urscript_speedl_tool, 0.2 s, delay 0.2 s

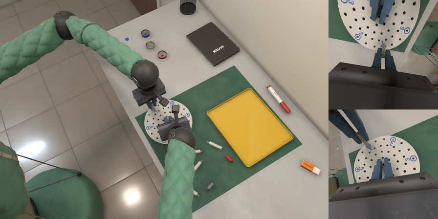R -35 910 408, -23 70 67, 95 0 32, 7. L -98 883 464, 0 100 0, -88 0 -48, 11. Camera 934, -5 89 45, 100 6 0

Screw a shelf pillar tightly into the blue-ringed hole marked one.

speedl(in_tool([0.003, 0.001, -0.003, 0.00, 0.00, 0.00]), a=5) # right
rq_move(235) # right
speedl(in_tool([0.000, 0.000, 0.000, 0.00, 0.00, 2.12]), a=5) # left
rq_move(255) # left
